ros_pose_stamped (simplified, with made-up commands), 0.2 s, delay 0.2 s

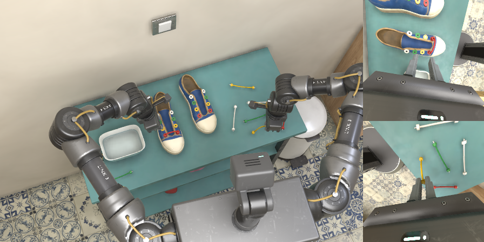R 448 -273 887, 0 4 -100, 96 -27 -1, 10. L 529 130 942, 1 -31 -95, -100 -3 0, 28. Base. Camera -175 261 2674, 37 -11 -92, -23 -97 3
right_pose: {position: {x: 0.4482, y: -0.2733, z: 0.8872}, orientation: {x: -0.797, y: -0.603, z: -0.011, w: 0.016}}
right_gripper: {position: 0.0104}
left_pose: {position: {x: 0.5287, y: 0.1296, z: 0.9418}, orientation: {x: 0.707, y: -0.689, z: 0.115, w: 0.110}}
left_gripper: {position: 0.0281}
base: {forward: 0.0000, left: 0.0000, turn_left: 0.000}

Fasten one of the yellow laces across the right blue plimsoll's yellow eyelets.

right_pose: {position: {x: 0.4711, y: -0.1852, z: 0.9508}, orientation: {x: -0.768, y: -0.632, z: -0.061, w: 0.079}}
right_gripper: {position: 0.0003}
left_pose: {position: {x: 0.5289, y: 0.1298, z: 0.9418}, orientation: {x: 0.707, y: -0.689, z: 0.115, w: 0.110}}
